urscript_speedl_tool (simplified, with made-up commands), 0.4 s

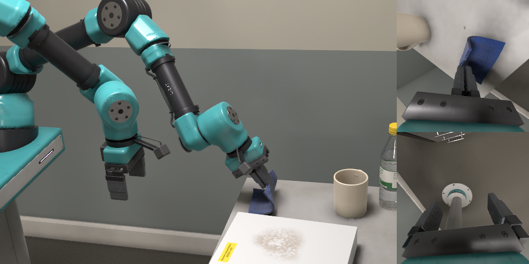R -216 717 1281, 0 100 0, -29 0 -96, 94. L 96 823 1433, 53 85 -6, -84 53 15, 3. Camera 1643, -4 43 90, 100 8 0

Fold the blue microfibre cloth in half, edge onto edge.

right: speedl(in_tool([0.000, 0.000, 0.000, 0.00, 0.00, 0.00]), a=5)
right: rq_move(0)
left: speedl(in_tool([0.002, 0.049, -0.010, 0.36, 0.02, -0.02]), a=5)
left: rq_move(251)
